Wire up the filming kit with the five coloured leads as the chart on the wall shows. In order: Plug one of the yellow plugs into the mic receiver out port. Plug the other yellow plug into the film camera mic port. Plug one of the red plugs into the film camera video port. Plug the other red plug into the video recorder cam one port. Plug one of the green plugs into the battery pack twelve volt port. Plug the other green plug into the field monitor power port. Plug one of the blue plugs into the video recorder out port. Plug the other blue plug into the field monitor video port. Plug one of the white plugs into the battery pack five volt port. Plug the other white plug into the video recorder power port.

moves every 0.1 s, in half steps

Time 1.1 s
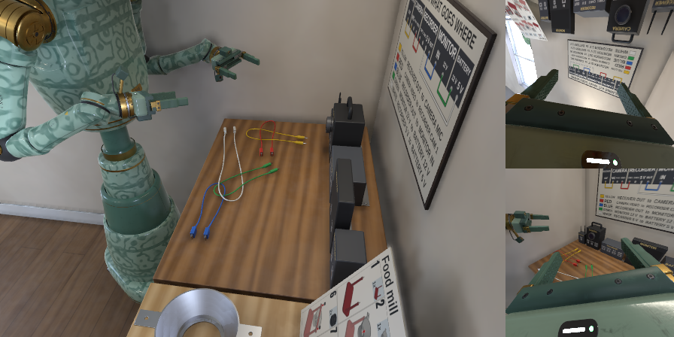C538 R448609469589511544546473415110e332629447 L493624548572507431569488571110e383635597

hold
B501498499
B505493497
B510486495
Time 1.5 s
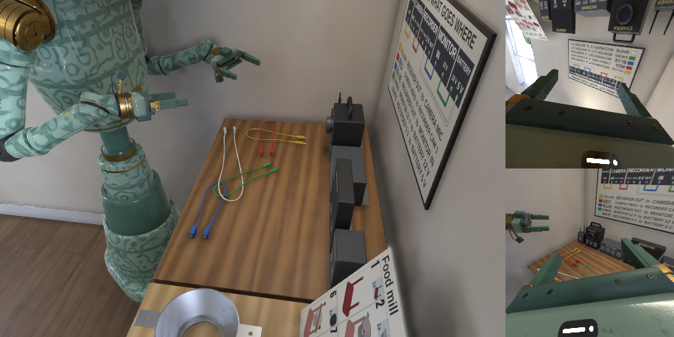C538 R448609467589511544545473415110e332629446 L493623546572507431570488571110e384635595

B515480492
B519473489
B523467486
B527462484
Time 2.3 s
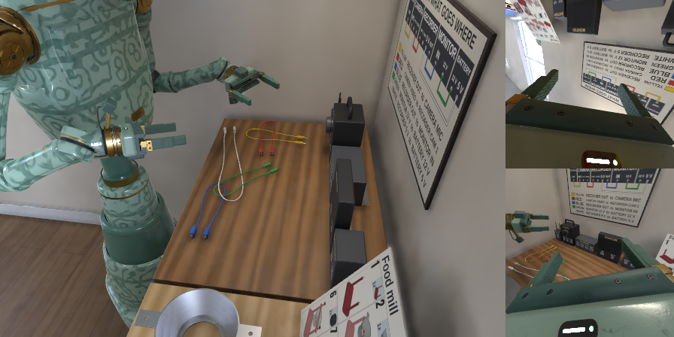C538 R455609421593511535537473411110e336629413 L507624495565508424576487564110e401635557

B535450480
B534452480
B533452480
B531456482
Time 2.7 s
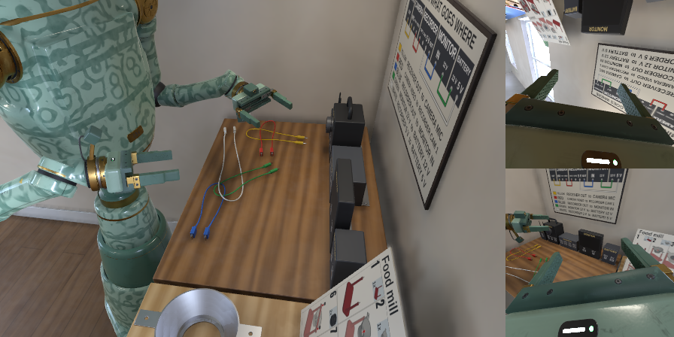C538 R457609391595511529531473409110e338629391 L513624462560508420580488559110e411635531

B529459483
B525464485
B521469487
B517475490
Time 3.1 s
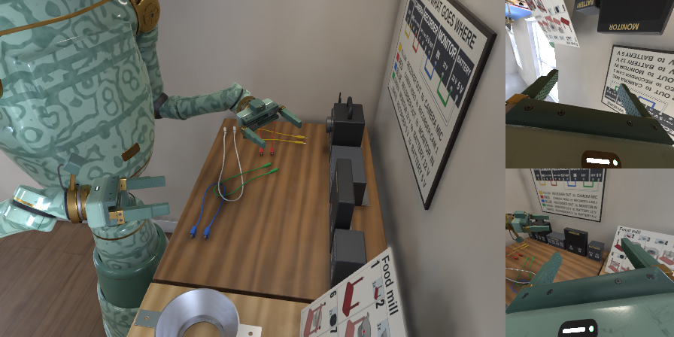C538 R456609370596511525527473408110e338629373 L516624438557508418582487556110e418635510

B513482493
B508489496
hold
hold
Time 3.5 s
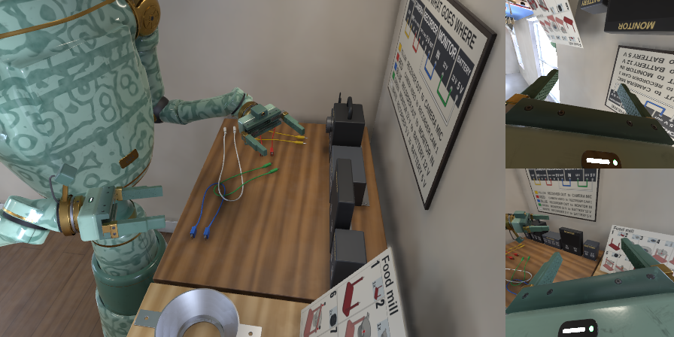C538 R456609365596511524527473407110e338629368 L516624432556508417583487555110e419635503

R499496498497500499500 L499498505502502496496
R501484467488504500500 L504492511518514483500
R505472432478508499500 L509486520534526471496
R504458415470510496500 L513484530542532464500
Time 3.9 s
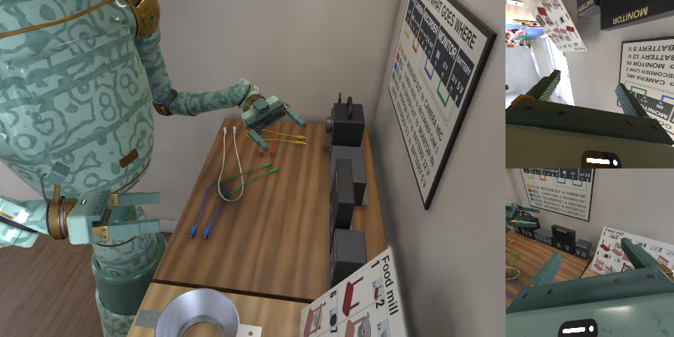C538 R457605355597513519523463410110e339628362 L518622436546514413585466540102e426633511

R502446411469512495500 L512484537542532464495e574466575
R498438413471514494500 L509488543543532463500e568460569
R495436420474512492500 L508490546544532465495e563452570
R489438437481510490500 L510492552547532466500e562444568
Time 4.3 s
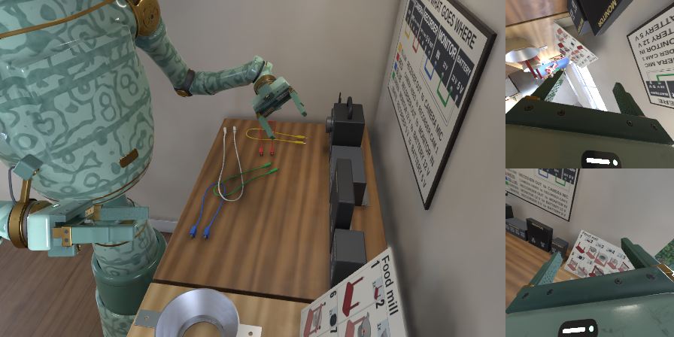C538 R456591337599511508513444418110e341624349 L520620445531534411577436503092e441625528

R485446458486508492500 L511494558548532467494e555438563
R484464472490506494500 L509494567547532470500e550434561
R486480480493506500500 L509494571548532472494e545430557
R492492491496504500500 L509496576551530473500e538426554
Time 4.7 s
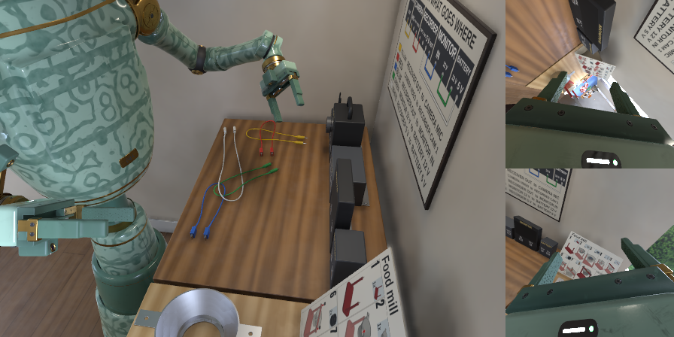C538 R453585332600509503508438422110e340621345 L522619461522559422556427461080e452611541

R498496497 L510496582552530474493e531424549
L513496590553530476500e525424543
L514496596554528478491e519426540
L514496600554528478500e511434535
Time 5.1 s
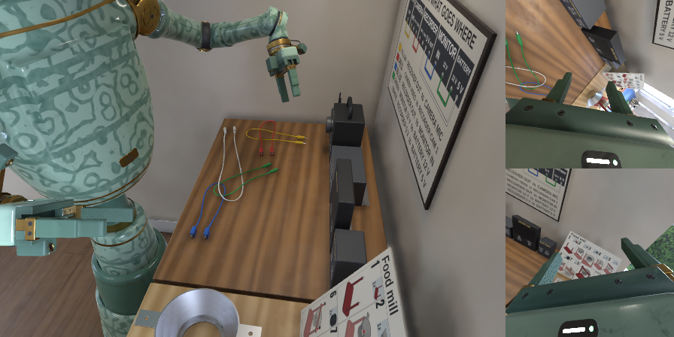C538 R453585332600509503508438422110e340621345 L525618481520582446531442424064e457595551

L516494607555528480490e504444528
L517496617557526479500
L517500622557522479487
L514508628552518479500
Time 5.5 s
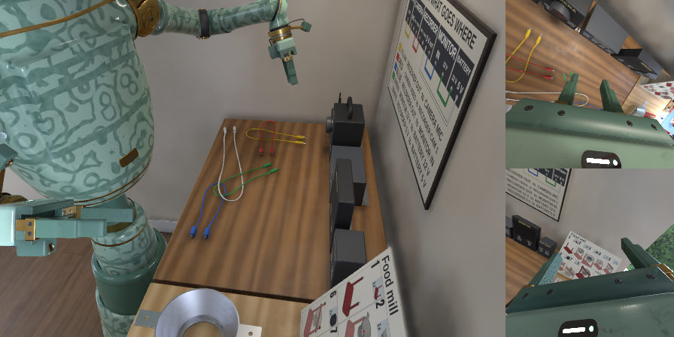C538 R453584332600509503508438422110e340621345 L529617506528594478506476403041e456586556

L510512628545514478493
L499518607533506481500e451552496
L492520586523500484496e450556490
L487518565516498488500
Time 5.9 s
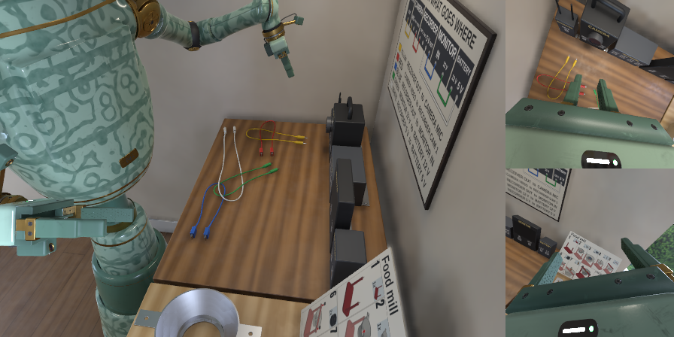C538 R453584332600509503508438422110e340621345 L529621528539592497499497400030e446595555

L489514548509496492500
L493512527504496495500
hold
hold
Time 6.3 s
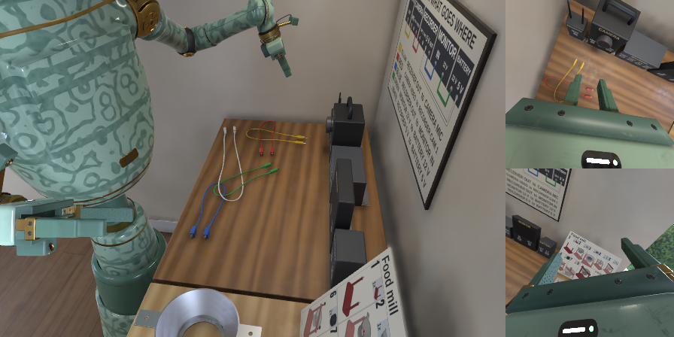C538 R453584332600509503508438422110e340621345 L528622532542591500500500400030e441600554

hold
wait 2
R499500498 L501498497
hold
hold
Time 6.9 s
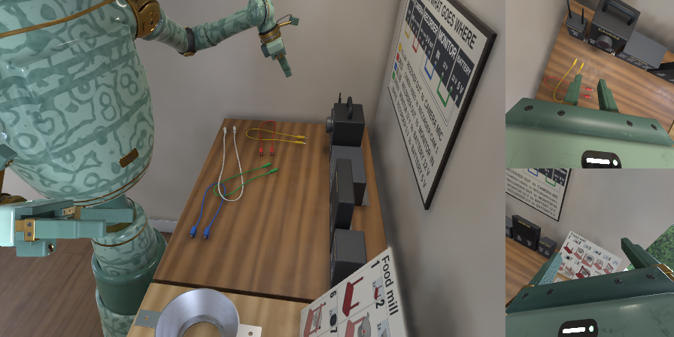C538 R453585331600509503508438422110e340621345 L528622532542591500501500400030e441599554

hold
hold
R500508500e498504497 L500508500e497498506
R500520500e493512492 L500522500e495498515
R500534500501500502500e491524489 L500534500e494506517
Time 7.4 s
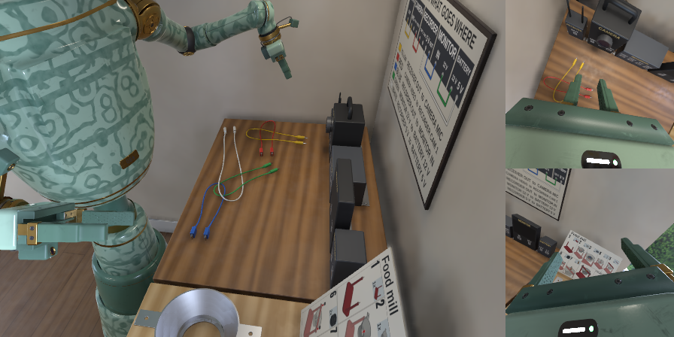C538 R453587331600509503508438422110e339622344 L528625532542591500501500400030e441599556

R500546500e490532494 L500544500e495516515
R500552500e488536500 L500550500e494524510
R499546498e492534498 L500546500e497528506
R500540500e495534496 L499540498e500530504
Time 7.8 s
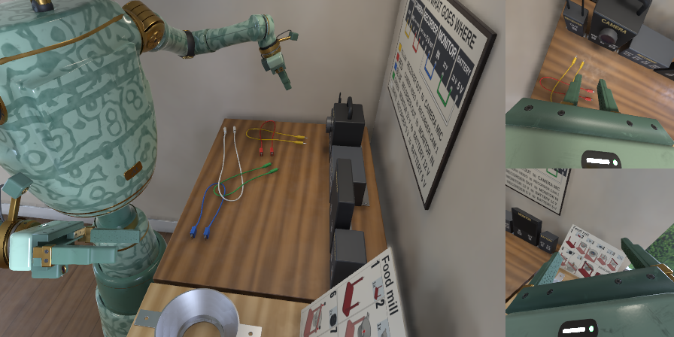C538 R453597331599510503509438422110e337629343 L528635532542591500501500400030e440604558

R500538500e497536495 L499538498e499530503
R500540500e496536498 L500540500e499532503
R500540500e496538498 L500540500e499532503
R500538500e498538497 L500538500e501532502
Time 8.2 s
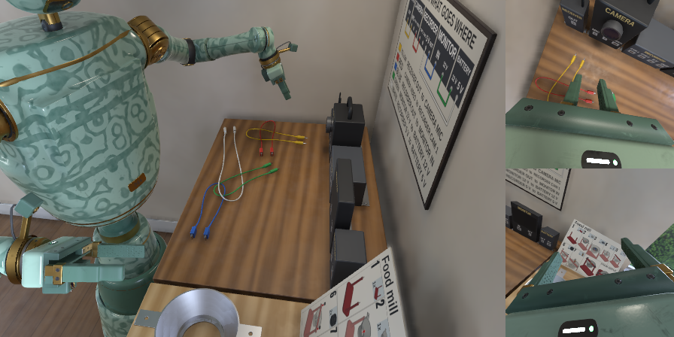C538 R453606331599509503508438422110e337637343 L528644532542591500501500400030e439611559

R500540500e498538497 L500540500e499534503
R500538500e496536498 L500538500e499532503
R498534501e498536497 L500532500e499530503
R497520499e500530493 L498520501e500524504
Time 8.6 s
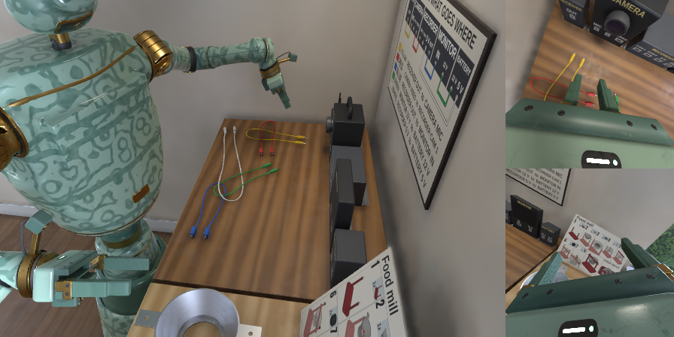C538 R453615331599510503508438422110e336645342 L528652532542591500501500400030e439618559

Re501514495 Le500508504
hold
hold
hold
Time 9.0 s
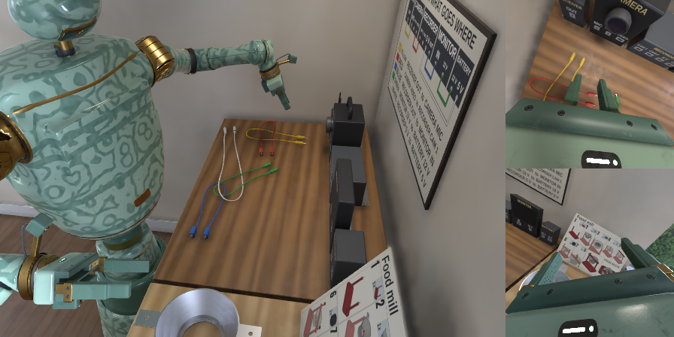C538 R453615331600509503508438422110e336647341 L528653532542591500501500400030e439619560

hold
E503499
E521491
E549479
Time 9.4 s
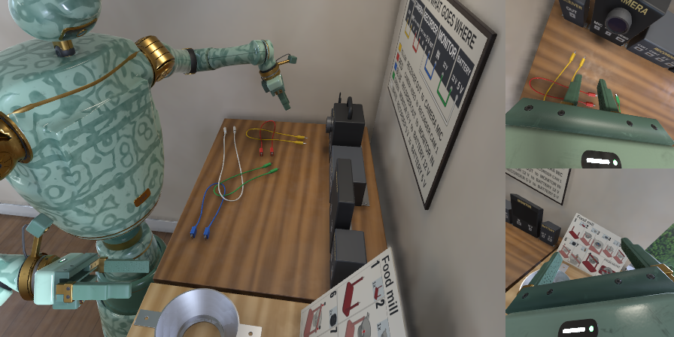C538 R453616331599510503508438422110e336647341 L528653532542591500501500400030e439619560

E575468
E583465
E569471
hold
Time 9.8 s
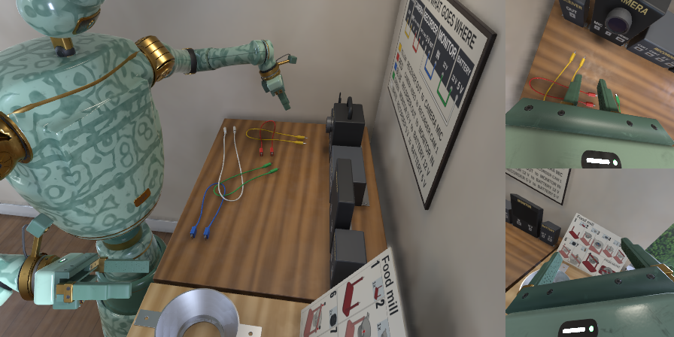C538 R453616331599510503508438422110e336647341 L528653532542591500501500400030e439619560

hold
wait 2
L500500500
hold
hold
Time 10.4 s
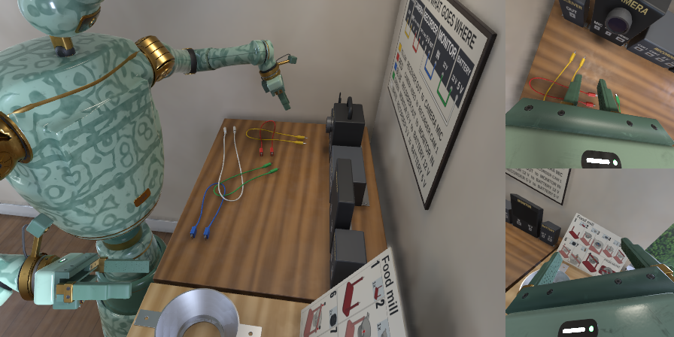C538 R453616331599510503509438422110e336647341 L528653532542591500501500400030e439619560

L513506510502508498500
L527516525501516496496
R500500502 L541538539499520494500
L550562548499520494500
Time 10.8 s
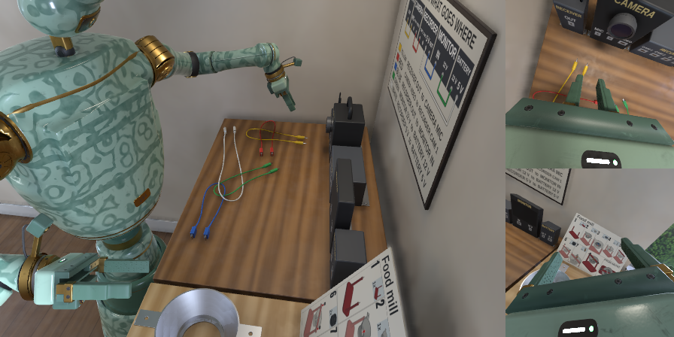C538 R453616331599510503509438422110e336647341 L535659538544589495489500401026e440621558

L555584552499522494500
L550594548499520492500
L537594536501516494500
L521586522501512496500
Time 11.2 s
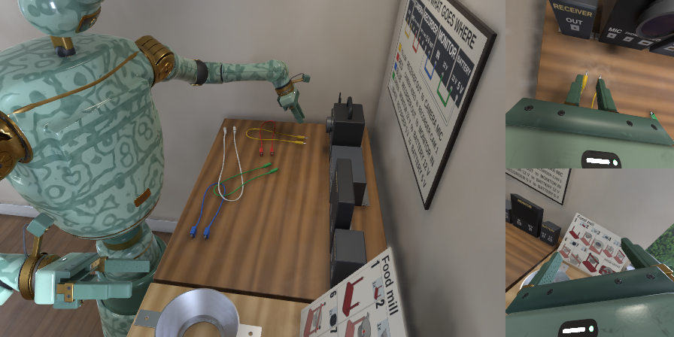C538 R453616332599510503509438422110e336647341 L544679547546588488475500403026e446627554

L509564511
L502542504
L500522502
L500508500
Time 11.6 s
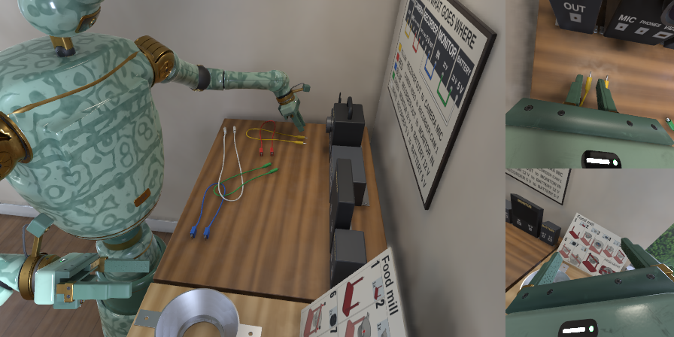C538 R453616332599510503509438422110e336647341 L545687548547588488474500403026e447631551

hold
hold
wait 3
L500514500
L498526498
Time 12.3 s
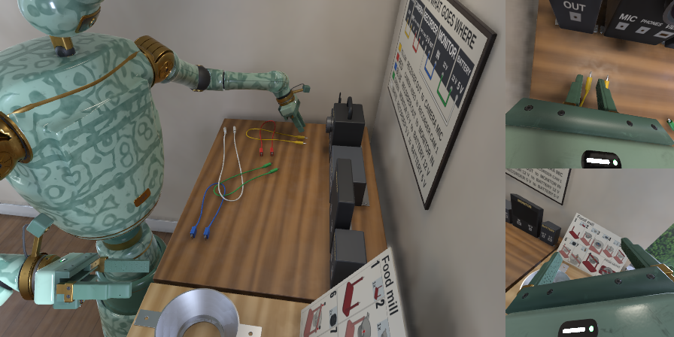C538 R453616331599510503509438422110e336647341 L545689548547588488474500403026e448632551

L500532498
L500532498
L498528500
L500522500
